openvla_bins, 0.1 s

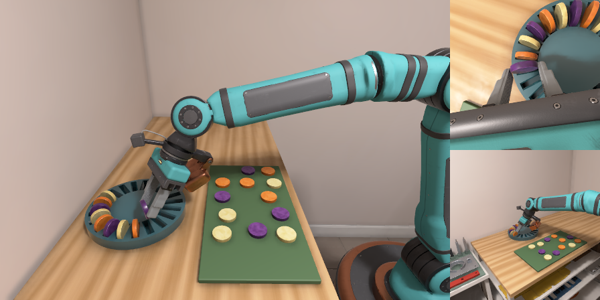R -170 125 570, -46 88 13, -52 -39 76, 43. Base. Camera 455, 1 -89 -45

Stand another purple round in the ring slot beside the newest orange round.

128 133 130 125 126 131 91 128 128 128
